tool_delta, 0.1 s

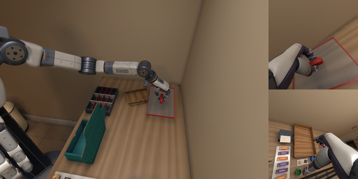R -231 264 140, 0 100 0, 75 0 -66, 96, tips 15 -12 123, 21 106 124, 4 106 125, -13 107 122, -28 104 102. L 168 628 646, 6 100 0, -99 6 15, 13, tips 15 -32 125, 24 -60 126, 6 -61 125, -9 -40 60, -21 -39 55. Base. Camera 721, 0 65 76, 100 0 0

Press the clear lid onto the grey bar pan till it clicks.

R499501500 L499561498500501500487t503485496i499508497m500506497r500500498l500500499 B500500500
